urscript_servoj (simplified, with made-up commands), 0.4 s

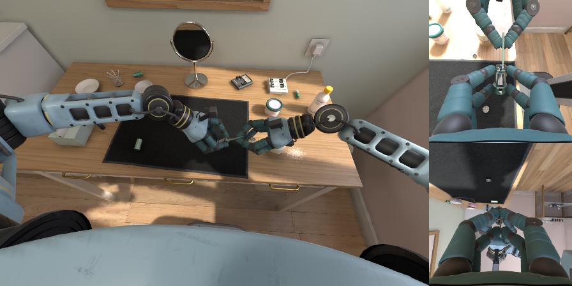R joints 46 61 -66 117 -68 46 26, 391 -54 169, -2 84 -54, -100 -6 -6, 0, tips 19 -7 131, 19 6 130, -19 8 131, -19 -8 131. L joints 73 52 -93 119 -84 41 -124, 392 13 151, 0 -70 -71, -100 -1 0, 14, tips 19 15 130, 19 -15 130, -19 -17 130, -19 16 130. Torso joints 685. Base. Head 6 60. Camera 119 6 617, 49 5 -87, 10 -100 0
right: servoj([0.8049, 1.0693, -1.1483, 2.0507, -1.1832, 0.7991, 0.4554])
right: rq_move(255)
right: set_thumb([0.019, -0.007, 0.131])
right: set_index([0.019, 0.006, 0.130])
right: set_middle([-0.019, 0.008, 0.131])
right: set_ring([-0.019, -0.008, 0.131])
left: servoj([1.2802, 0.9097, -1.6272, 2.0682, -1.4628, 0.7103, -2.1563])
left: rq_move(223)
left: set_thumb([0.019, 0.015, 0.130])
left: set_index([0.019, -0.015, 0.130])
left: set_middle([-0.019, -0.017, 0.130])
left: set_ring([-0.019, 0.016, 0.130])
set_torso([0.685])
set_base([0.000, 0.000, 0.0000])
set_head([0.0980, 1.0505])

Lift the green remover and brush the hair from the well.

right: servoj([0.8950, 0.8432, -1.0706, 1.8194, -1.2201, 1.1490, -0.5033])
right: set_thumb([0.019, -0.005, 0.130])
right: set_index([0.019, 0.003, 0.129])
right: set_middle([-0.019, 0.003, 0.129])
right: set_ring([-0.019, -0.003, 0.129])
left: servoj([1.2801, 0.9107, -1.6271, 2.0692, -1.4623, 0.7102, -2.1570])
left: rq_move(255)
left: set_thumb([0.019, 0.000, 0.125])
left: set_index([0.019, 0.011, 0.117])
left: set_middle([-0.019, 0.014, 0.113])
left: set_ring([-0.019, -0.016, 0.110])
set_base([0.000, 0.000, 0.0002])
